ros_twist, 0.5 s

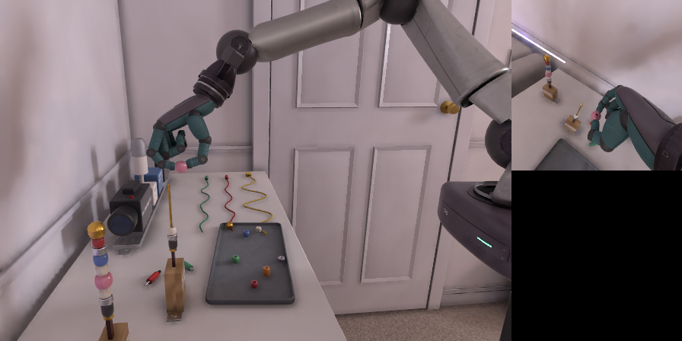R 638 4 232, -7 25 -97, 97 25 0, 7, tips 18 31 106, 18 61 108, 7 45 63, -11 42 56, -22 42 51. Base. Camera 507 572 401, 1 -96 -28, -100 -1 0

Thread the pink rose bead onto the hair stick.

twist: {linear: {x: 0.022, y: 0.030, z: -0.001}, angular: {x: 0.00, y: 0.00, z: 0.00}}
gripper: {position: 0.000}
thumb: {thumb_x: 0.000, thumb_y: 0.000, thumb_z: 0.000}
index: {index_x: 0.000, index_y: 0.000, index_z: 0.000}
middle: {middle_x: 0.000, middle_y: 0.000, middle_z: 0.000}
ring: {ring_x: 0.000, ring_y: 0.000, ring_z: 0.000}
little: {little_x: 0.000, little_y: 0.000, little_z: 0.000}
cmd_vel: {linear: {x: 0.000, y: 0.000}, angular: {z: 0.000}}
